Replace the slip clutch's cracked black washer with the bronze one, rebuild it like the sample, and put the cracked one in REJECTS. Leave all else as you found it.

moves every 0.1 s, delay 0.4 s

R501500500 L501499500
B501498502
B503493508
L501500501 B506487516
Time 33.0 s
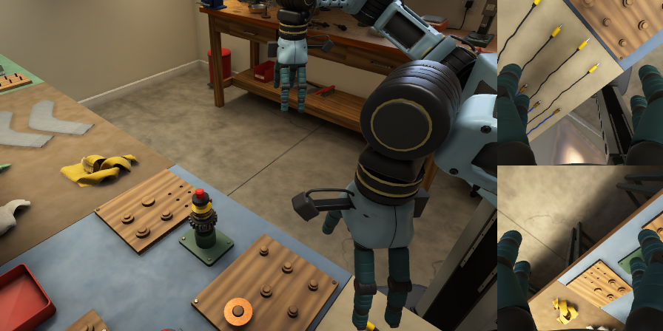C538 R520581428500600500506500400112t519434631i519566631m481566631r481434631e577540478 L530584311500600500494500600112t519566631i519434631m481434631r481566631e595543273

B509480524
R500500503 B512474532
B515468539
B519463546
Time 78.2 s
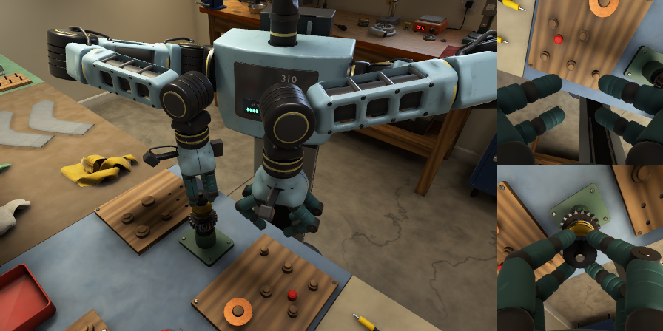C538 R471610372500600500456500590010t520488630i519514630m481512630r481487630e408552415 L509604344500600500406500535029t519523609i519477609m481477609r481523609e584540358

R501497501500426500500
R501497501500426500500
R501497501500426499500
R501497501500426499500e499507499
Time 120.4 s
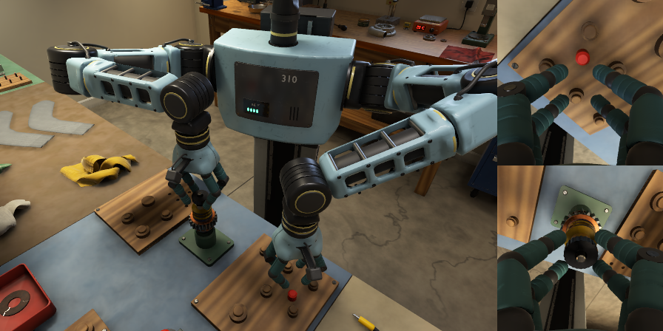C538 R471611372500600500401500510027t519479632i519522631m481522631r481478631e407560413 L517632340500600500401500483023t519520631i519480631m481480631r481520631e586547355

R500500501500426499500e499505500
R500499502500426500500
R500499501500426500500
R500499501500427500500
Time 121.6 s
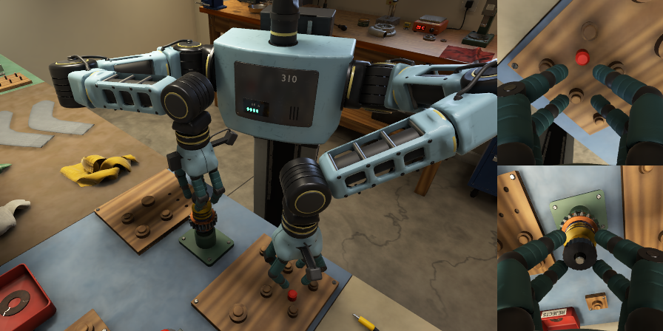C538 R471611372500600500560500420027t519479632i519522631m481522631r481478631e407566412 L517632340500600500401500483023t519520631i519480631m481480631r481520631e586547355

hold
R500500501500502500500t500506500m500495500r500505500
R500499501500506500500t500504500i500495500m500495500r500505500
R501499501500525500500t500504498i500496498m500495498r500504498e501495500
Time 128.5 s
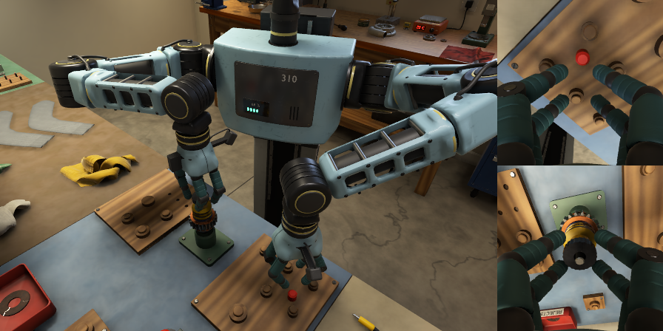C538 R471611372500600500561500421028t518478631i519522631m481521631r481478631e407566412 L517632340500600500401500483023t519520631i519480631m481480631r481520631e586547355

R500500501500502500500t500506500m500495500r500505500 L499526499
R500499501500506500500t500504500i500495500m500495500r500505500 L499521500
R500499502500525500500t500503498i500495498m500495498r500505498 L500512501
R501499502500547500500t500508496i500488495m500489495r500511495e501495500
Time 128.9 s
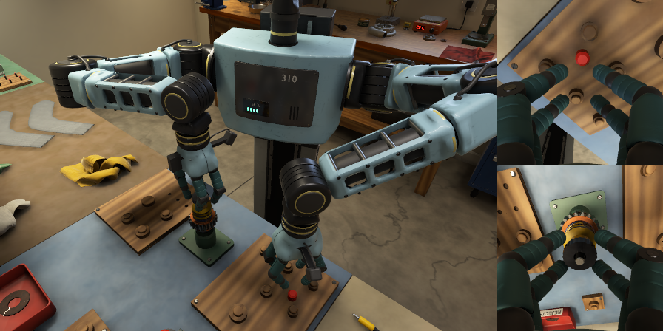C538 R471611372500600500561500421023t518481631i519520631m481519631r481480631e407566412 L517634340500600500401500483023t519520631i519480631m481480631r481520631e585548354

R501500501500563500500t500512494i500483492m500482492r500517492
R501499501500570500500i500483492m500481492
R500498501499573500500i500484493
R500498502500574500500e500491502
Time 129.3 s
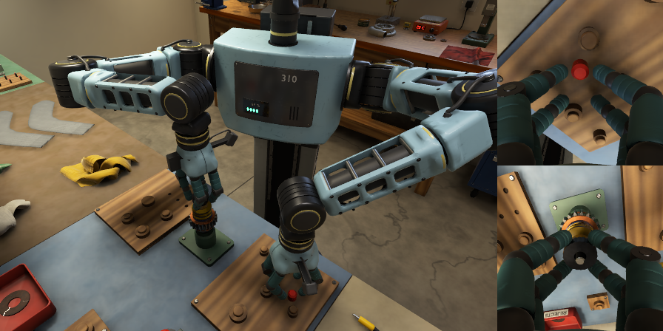C538 R471611372500600500553500415015t518485631i519515631m481516631r481484631e407565412 L517641340501600500401501483023t519520631i519480631m481480631r481520631e583551353

R500498502500574500500
R500498502500574500500
R501498502499574500500
R501498502499574500500
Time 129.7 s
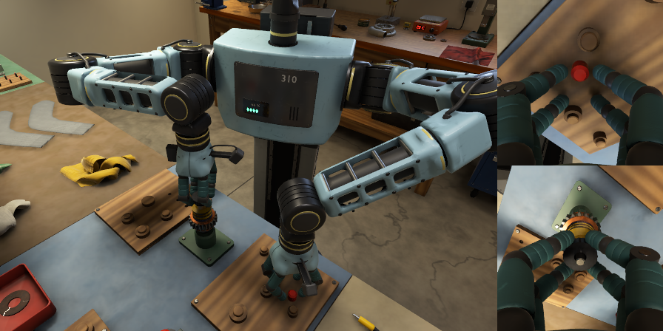C538 R471611372500600500476500403010t519487630i519513630m481514630r481486630e407564412 L517641340501600500401501483023t519520631i519480631m481480631r481520631e583551353

R501498502500574500500
R501498502500574500500e500491502
R501498502500574500500
R501498502500573500500
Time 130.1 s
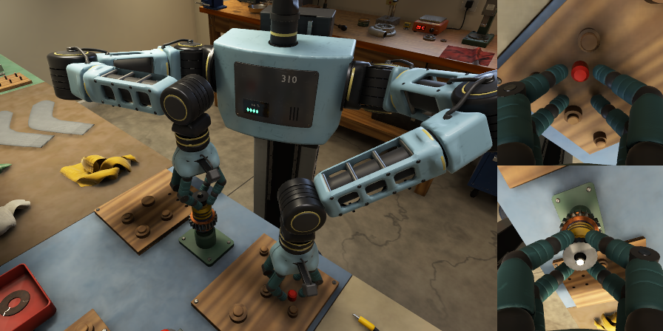C538 R471611372500600500409500459010t519487629i519513630m481514630r481486630e407561413 L517641340500600500401500483023t519520631i519480631m481480631r481520631e583551353

R501498502500573500500
R501498502500574500500
R501498502500574500500e503490501
R501498502500574500500
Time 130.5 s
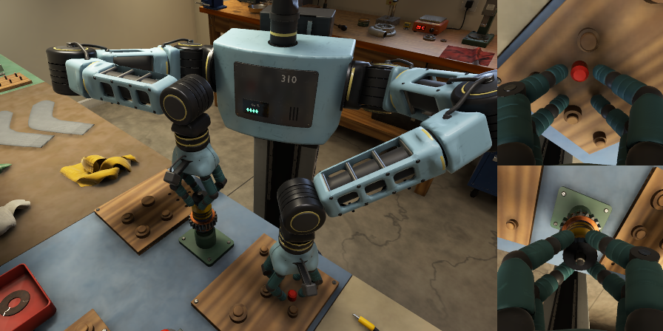C538 R471611372500600500411500546010t519487630i519513630m481514630r481486630e407559414 L517641340501600500401501483023t519520631i519480631m481480631r481520631e583551353

R501498502500574500500
R501498502500574500500
R501499501500574501500
R501499501500574500500e504489501
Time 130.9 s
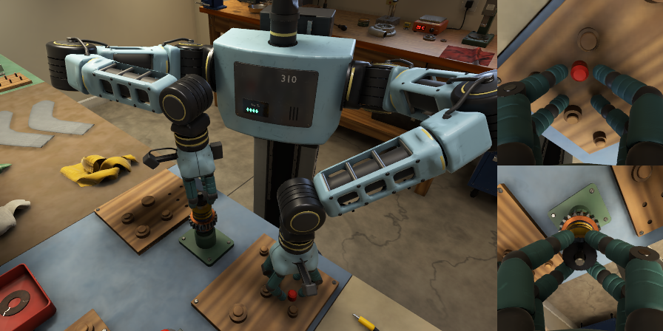C538 R471611372500600500491500600009t519487630i519513630m481514630r481486630e407555415 L517641340501600500401501483023t519520631i519480631m481480631r481520631e583551353

R501498501500574500500
R501498501500569500500
R501498501500549500500
hold
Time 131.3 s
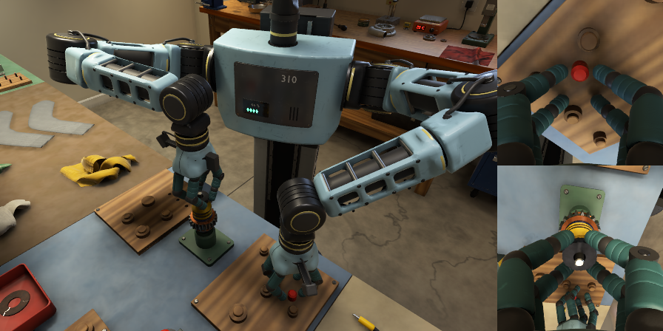C538 R471612372500600500564500577009t519487630i519512630m481514630r481486630e408553415 L517641340501600500401501483023t519520631i519480631m481480631r481520631e583551353

hold
hold
hold
hold
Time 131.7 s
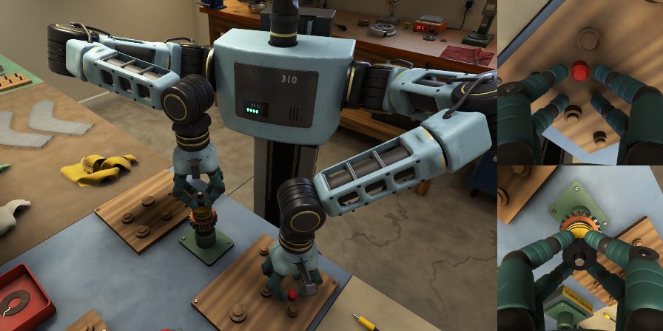C538 R471612372500600500600500507009t519487630i519512630m481514630r481486630e409550416 L517641340501600500401500483023t519520631i519480631m481480631r481520631e583551353

hold
hold
R500497502
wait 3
Rm500484493r500516493 Lt500495500i500505500m500505500r500495500
R500497502500499500500t499506498i500491496m500489495r500511496
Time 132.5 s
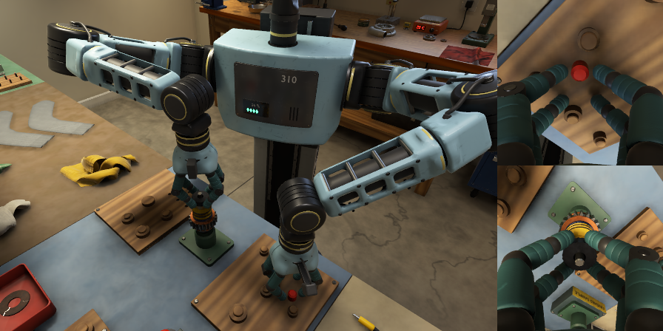C538 R471612372500600500600500500009t519487629i519512630m481514630r481486630e409550416 L517641340500600500401500483023t519520631i519480631m481480631r481520631e584551353

Rt499498500i500501499m500499499r500501499 Lt500495500i500505500m500505500r500495500
R500497502500495500500t499492502i500508501m500506501r500494501 Lt500495500i500505500m500505500r500495500
R501497501500475500500t500492501i500509501m500507501r500493501 Lt500500499i500501500m500505500r500495500
R501498501500453500500t500492501i500508501m500507501r500493501 Lm500505500r500495500
R500500501500437500500t500497500i500504500m500504500e499508497 Lt500501500i500500499m500505500r500495500
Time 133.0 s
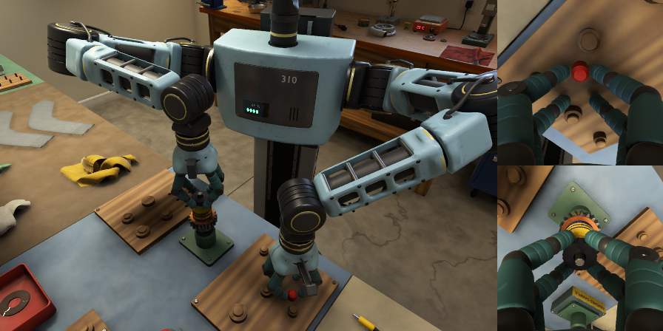C538 R471611372500600500600500501010t519487630i519513630m481514630r481486630e409550416 L517641340500600500401500483017t519517631i519483631m481483631r481517631e584551353

R500500501500430500500i500501500r500498500 Lm500505500r500495500
R500500501500427500500t500501500 Lt500501500m500505500r500495500
R500499501500426500500m500499500r500501500 L500500501500499500500t500499500i500501500
R500500501500426500500 L501499501500500500500t500494498i500509497m500507497r500493497
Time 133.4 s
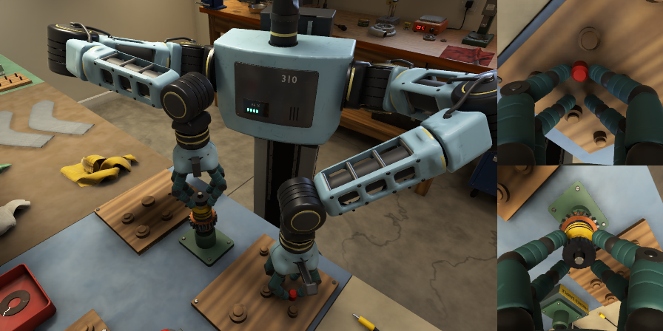C538 R471611372500600500596500526026t519479631i519521631m481520631r481480631e408551415 L517641340500600500401500483016t519516631i519484632m481488631r481512631e584551353

R500500501499426500500e500506498 Lt500489496i500516494m500513493r500487493
R500500501499427500500 Lt500486494i500521491m500518489r500482489
R501499502499427500500 L500497501m500517490r500483490
R501499502500426500500 L500485501t500488495
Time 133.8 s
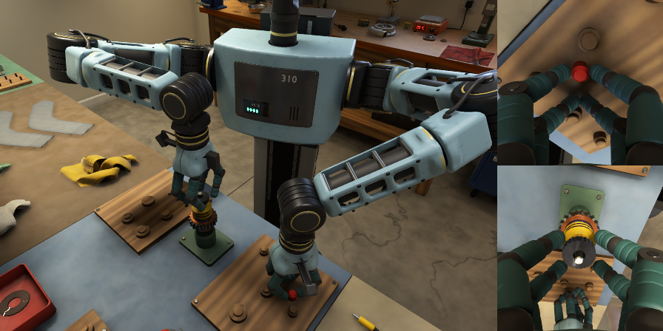C538 R471611372501600500532499595027t518478631i519522631m481522631r481478631e408555414 L517641340500600500402500483016t519516631i519484631m481493631r481507632e583551353

R500499501500426500500 L499469502500503500500
R500500501500426500500 L494452504500511500500
R500500501499427500500e499507499 L489441507500520500500
R500500502499427500500 L484435510500529500500
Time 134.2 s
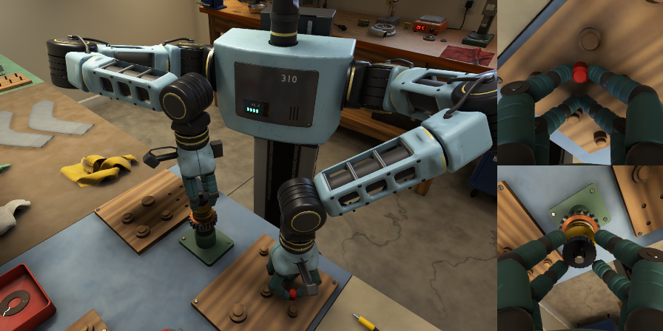C538 R471611372500600500446500584027t518478631i519522631m481521631r481479631e407557414 L517641340501600500401501483012t519514630i519486631m481495630r481505630e584551353

R500499501499426500500 L482434511500533500500
R500499501500426500500 L484444511500530500500
R500500501500426500500e501505498 L487457509501524500500
R500500501500426500500 L493475506501515500500
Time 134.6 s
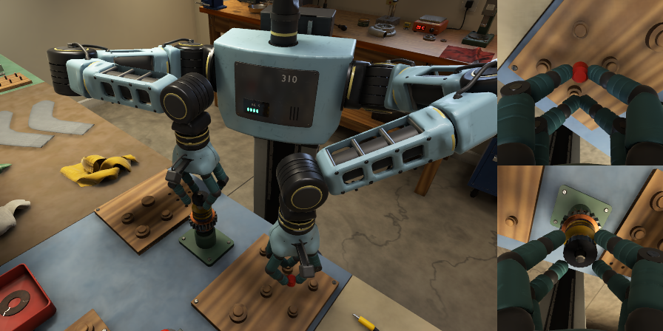C538 R471611372500600501402500522027t518478631i519522631m481521631r481479631e407560413 L515627340500600500400500494012t519514630i519486631m481495630r481505630e586546355

R501500501500426500500 L497488503
R501500501500427500500
R501499500500427500500
R500499501500427500500e500505499
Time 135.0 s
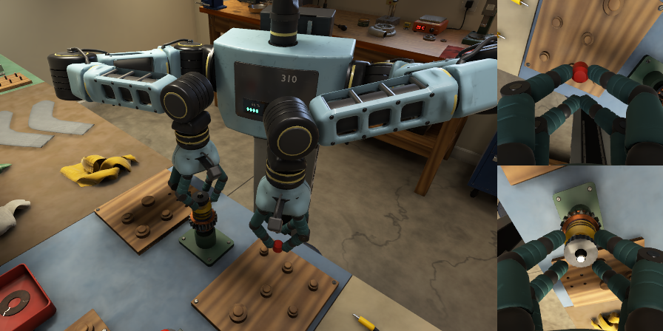C538 R471611372500600500430500429027t518478631i519522631m481521631r481479631e407562413 L509606344500600500405500532012t519514630i519486631m481495630r481505630e584540357

R500499501500430500500
R500500501500451500500
R500500501500475500500
hold
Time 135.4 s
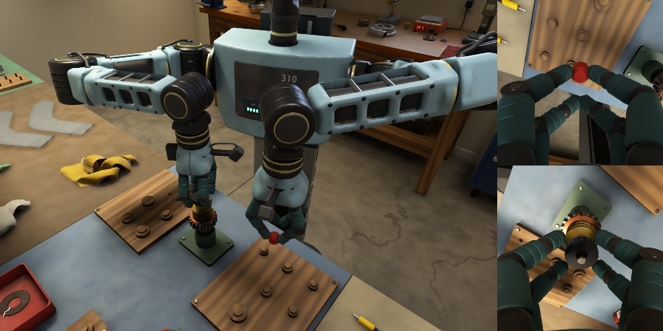C538 R471611372500600500511500401027t518478631i519522631m481521631r481479631e407565412 L509604344500600500406500535012t519514630i519486631m481495630r481505630e584540357

R500499501500498500500
hold
hold
Rt500505500i500496500m500495500r500505500
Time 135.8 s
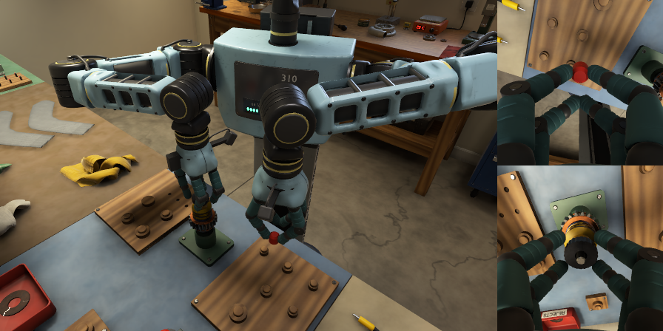C538 R471611372500600500561500421027t518478631i519522631m481521631r481479631e407566412 L509604344500600500406500535012t519514630i519486631m481495630r481505630e584540357

R501500501500501500500
R501500501500502500500t500505500i500496500m500495500r500505500
R501500501500506500500t500505500i500496500m500495500r500505500
R500500501500525500500i500496500m500500499
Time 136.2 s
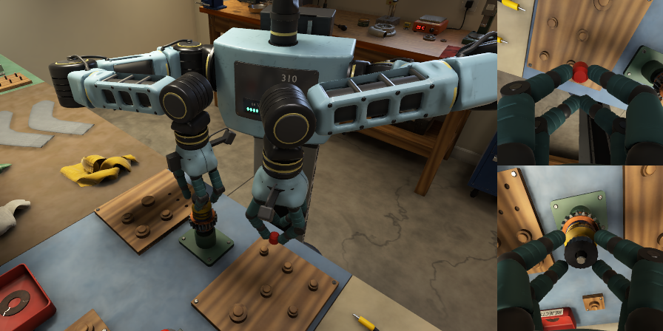C538 R471611372500600500562500421026t518479631i519521631m481521631r481479631e407566412 L509604344500600500406500535012t519514630i519486631m481495630r481505630e584540357

R500500502500547500500i500496500m500501500r500501500
R500500502500563500500t500504498i500495498m500492497r500506497e501492501
R501500501500571500500t500508497i500489496m500484495r500512495
R500499501500573500500t500512495i500482492m500477491r500518492
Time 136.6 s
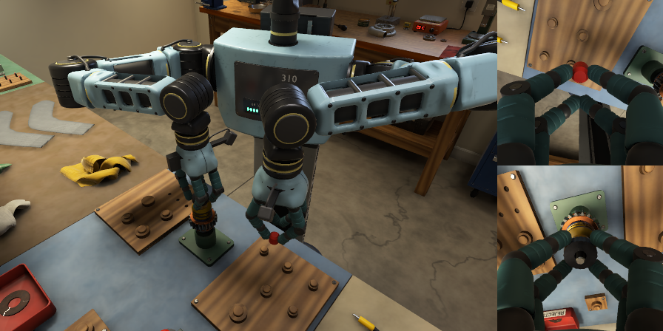C538 R471611372500600500553500415015t518485631i519516631m481517631r481484631e407566412 L509604344500600500406500535012t519514630i519486631m481495630r481505630e584540357

R500499501500574500500t500511495m500479491 L500499501
R500499502500574500500i500484493
R500499502500574500500i500485493
R500499502500574500500m500481492r500517492e501492501
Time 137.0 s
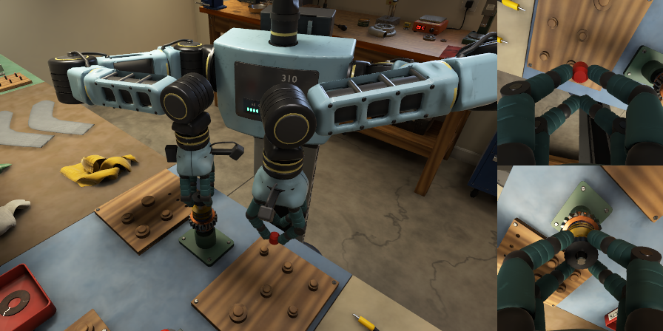C538 R471611372500600500475500403011t519487630i519514630m481515631r481487630e407563413 L509604344500600500406500535012t519514630i519486631m481495630r481505630e584540357

R500499502500574500500
R500499502500574500500
R500499502500573500500
R500499502500573500500
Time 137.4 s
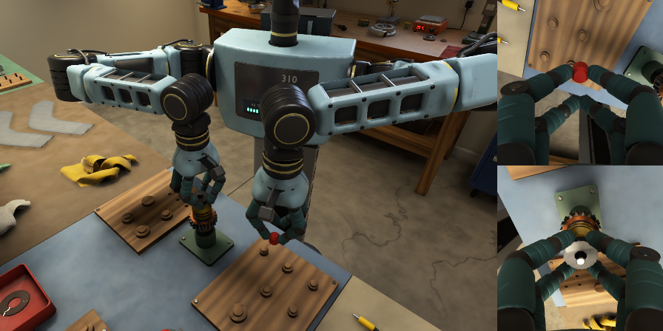C538 R471611372500600500414500449009t519488630i519513630m481515631r481487630e407562413 L509604344500600500406500535012t519514630i519486631m481495630r481505630e584540357

R500499503500574500500e501491502
R500499503500574501500
R501498502500574500500
R501499502500574500500
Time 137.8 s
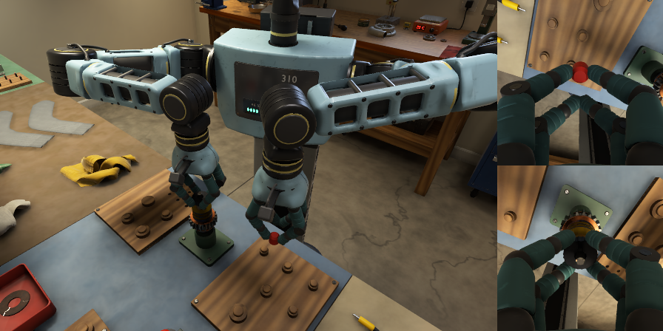C538 R471611372500600500406500535009t519488630i519513630m481514631r481487630e407560413 L509604344500600500406500535012t519514630i519486631m481495630r481505630e584540357

R501499502500574500500e502491501
R501499502500574500500
R501499502500573500500
R501499502500573500500 Lt500489496i500520490
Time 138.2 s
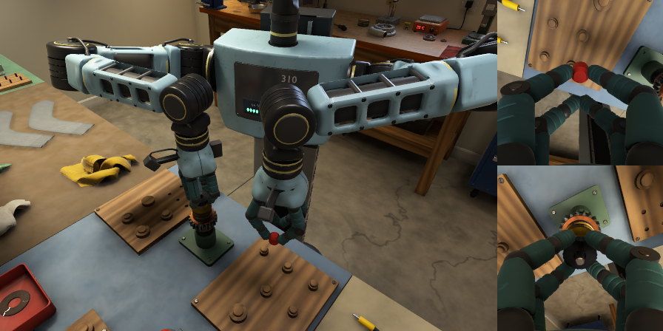C538 R471611372500600500469500595009t519488630i519513630m481514631r481487630e407557414 L508604344500600500406500535012t519514630i519486631m481495630r481505630e584540357

R501499502501574500500e503489501
R500499502501574500500
R500499502500570500500
R500499502500549500500
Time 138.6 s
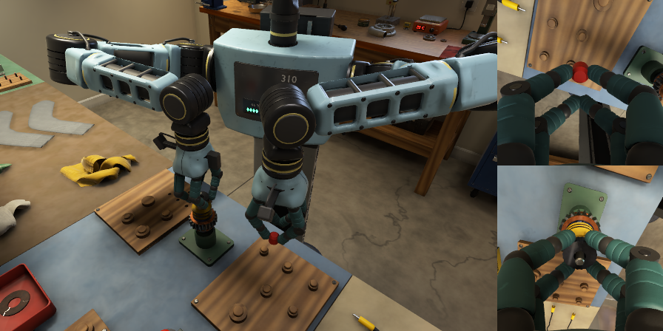C538 R471611372500600500555500584008t519488630i519512629m481514631r481486630e408554415 L508604344500600500406500535012t519514630i519486631m481495630r481505630e584540357

R500498502500525500500
hold
hold
hold
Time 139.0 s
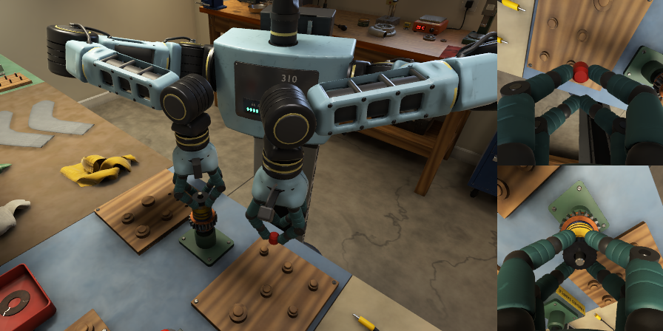C538 R471611372500600500599500513008t519488630i519512629m481514631r481486630e408550416 L509604344500600500406500535012t519514630i519486630m481495630r481505630e584540357

Rm500482492
R500499502500499500500t499505498i500491496m500488495r500512495
R500499502500498500500t499497501i500501500m500499499r500501499
R500499502500494500500t499491501i500508501m500506500r500493500
R500499502500475500500t499491501i500509501m500507500r500492500
R500499501500452500500t499491501i500509502m500507501r500492501
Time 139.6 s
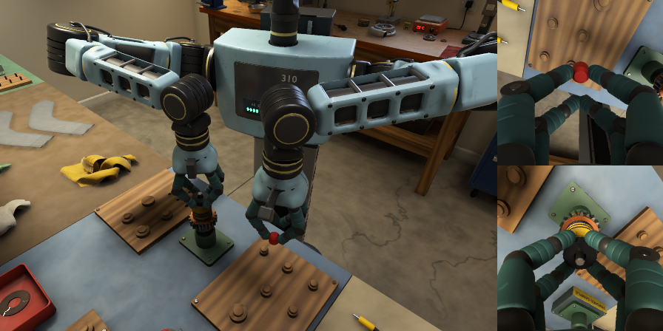C538 R471611372500600500600500500008t519488630i519512629m481514631r481486630e409550416 L509604344500600500406500535012t519514630i519486630m481495630r481505630e584540357

R500499501500436500500t500497501i500504501
R500499500500429500500m500501500r500499500e500508497
R501500500500427500500t500501500
R501500501500426500500r500501500
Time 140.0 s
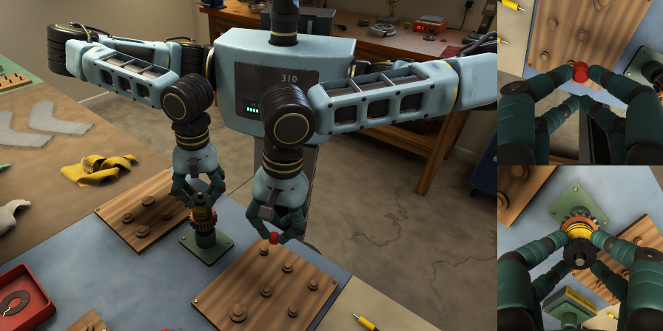C538 R471611372500600500597500526026t518479631i519521631m481521631r481479631e408551416 L509604344500600500406500535012t519514630i519486630m481495630r481505630e584540357

R501500502500426500500
R500499501499427500500
R500499501499427500500e500506498
R500500501499427500500
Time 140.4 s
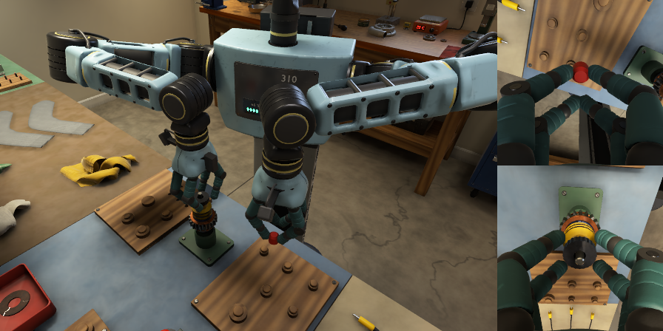C538 R471611372500600501542499591028t518478631i519522631m481522631r481478631e408554415 L508604344500600500406500535012t519514630i519486630m481495630r481505630e584540357

R501500501499426500500
R501500501500426500500
R500500501500426500500
R500499501500426500500e500506498
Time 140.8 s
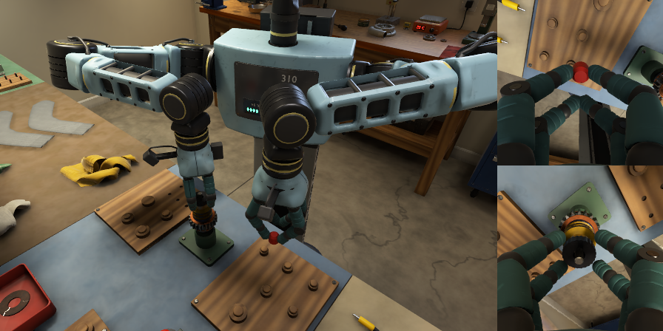C538 R471611372500600500456500590028t518478631i519522631m481522631r481478631e407557414 L508604344500600500406500535012t519514630i519486630m481495630r481505630e584540357

R500499501500426500500
R501499501499427500500
R501500501499427500500
R500500501500426500500
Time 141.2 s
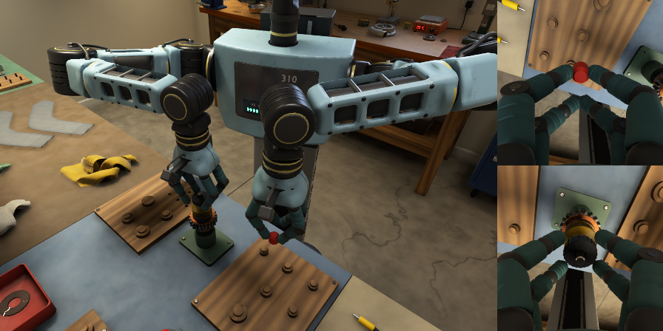C538 R471611372500600501405500532028t518478631i519522631m481522631r481478631e407559413 L509604344500600500406500535012t519514630i519486630m481495630r481505630e584540357

R500499501500426500500e500505499
R500500501500426500500
R501500501500427500500
R500500501500427500500
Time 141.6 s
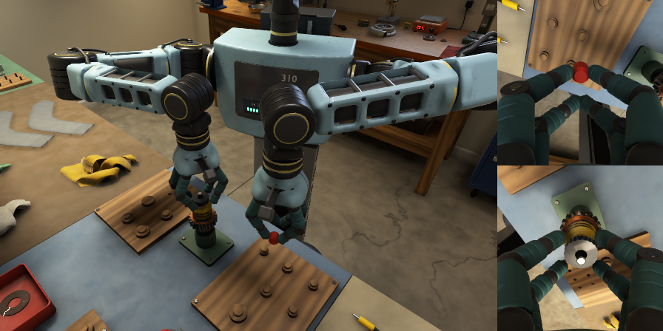C538 R471611372500600500422500437028t518478631i519522631m481522631r481478631e407563413 L509604344500600500406500535012t519514630i519486630m481495630r481505630e584540357

R500500501500426500500
R500499501500430500500e501502499
R501499501500451500500
R501499501500475500500
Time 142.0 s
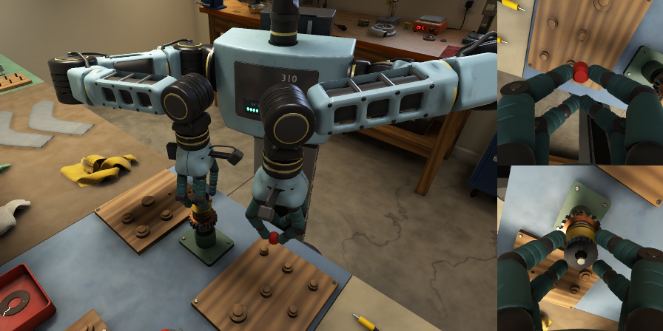C538 R471611372500600500500500400028t518478631i519522631m481522631r481478631e407565412 L509604344500600500406500535012t519514630i519486630m481495630r481505630e584540357

hold
hold
R500500501
Rt500505500i500494500m500495500r500505500
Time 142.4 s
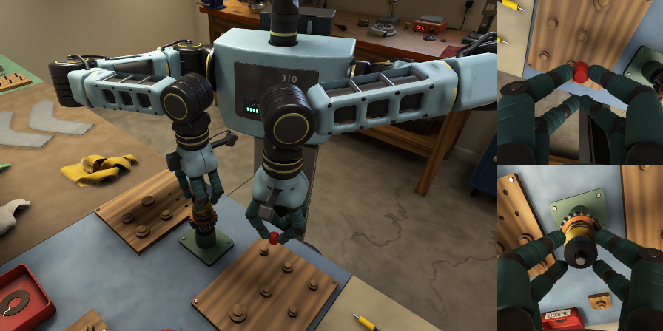C538 R471611372500600500559500419028t518478631i519522631m481522631r481478631e407565412 L508604344500600500406500535012t519514630i519486630m481495630r481505630e584540357

hold
R500500501500501500500t500505500r500505500
R500499501500502500500t500505500i500494500m500495500r500505500
R501499501500506500500t500502499i500497499m500497499r500503499
R501499501500526500500t500507497i500488496m500488496r500512496
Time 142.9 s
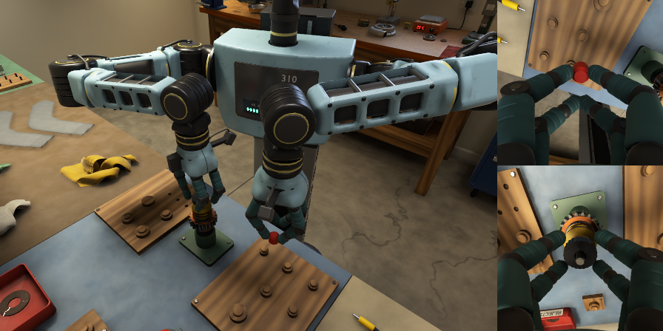C538 R471611372500600500561500421023t518480631i519520631m481520631r481480631e407565412 L508604344500600500406500535012t519514630i519486630m481495630r481505630e584540357

R500500501500549500500t500514494i500479490m500479490r500521490
R500500502500565500500t500515493i500478489m500477489r500522489
R500499502500572500500t500515492i500477487m500475487r500524487
R500499502500573500500t500515493i500475487m500475487r500524487e501492501
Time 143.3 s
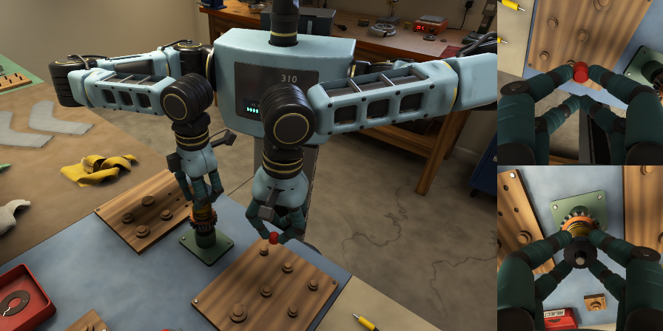C538 R471611372500600500557500418015t518485631i519515631m481517631r481484631e407565412 L508604344500600500406500535012t519514630i519486630m481495630r481505630e584540357

R500499502500574500500m500474486
R500498502500574500500i500476487m500475487r500524487
R500498502500574500500
R500499502500574500500
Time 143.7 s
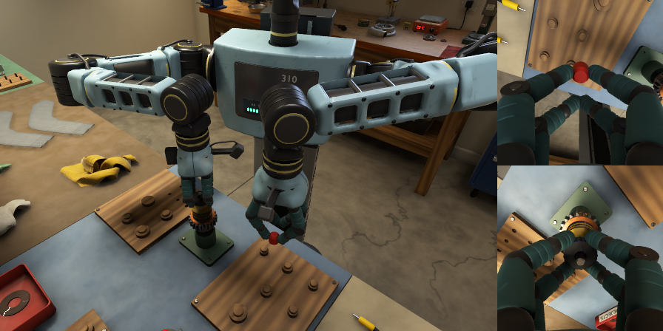C538 R471611372500600500484500401008t519488629i519513630m481514630r481487630e407564413 L509604344500600500406500535012t519514630i519486630m481495630r481505630e584540357

R501499502500574500500
R501498503500574500500e501492501
R501498503500574500500
R501499503500573500500
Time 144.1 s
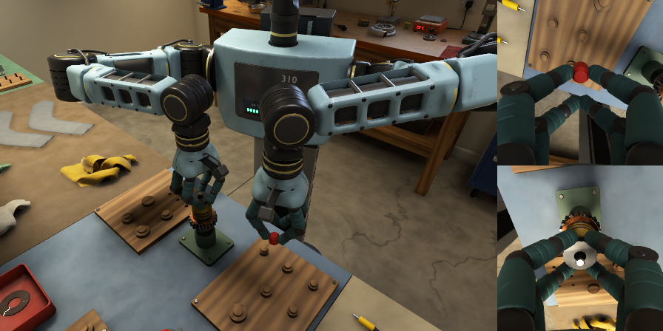C538 R471612372500600500419500441006t520490629i519512630m481514630r481487630e407562413 L509604344500600500406500535012t519514630i519486630m481495630r481505630e584540357

R501499502500573500500
R501499502500574500500e502491501
R501498502500573500500t499511495i500478488m500477488r500523488
R501498502500565500500
